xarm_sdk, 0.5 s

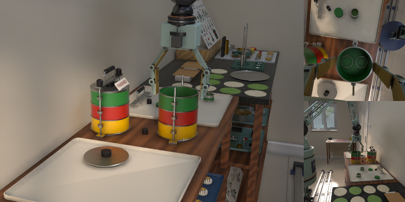R 607 334 150, 0 0 -100, -100 -1 0, 150. Camera 265 1656 573, 30 -90 -31, -95 -32 2
arm.set_servo_cartesian([606.8, 334.0, 150.2, -180.0, 0.1, -89.5])
arm.set_gripper_position(724)

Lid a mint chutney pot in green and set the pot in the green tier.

arm.set_servo_cartesian([611.1, 313.8, 179.3, -180.0, 0.0, -89.6])
